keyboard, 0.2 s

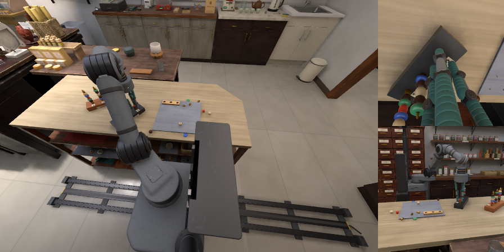R -365 596 604, 0 100 0, 72 0 70, 26. Camera 661, 0 81 59, 100 0 0

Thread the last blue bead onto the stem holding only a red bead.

> r27
